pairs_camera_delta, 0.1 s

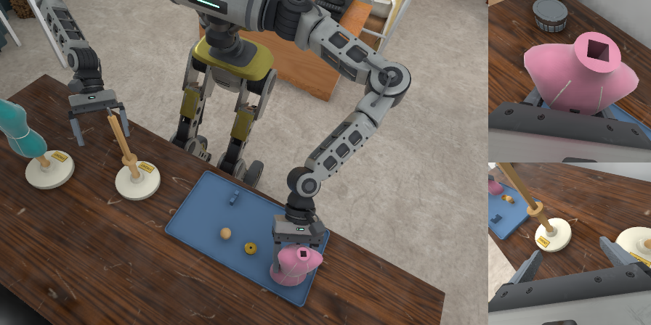R -388 -71 838, 20 97 15, -94 23 -24, 110. L 115 248 713, -9 98 18, -100 -8 -5, 69. Base. Camera 794, 8 -54 -84

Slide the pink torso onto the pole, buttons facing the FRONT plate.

L: position x=+1 y=-8 z=-13 grip=-10 | base forward=+0 left=+0 turn_left=+0.0
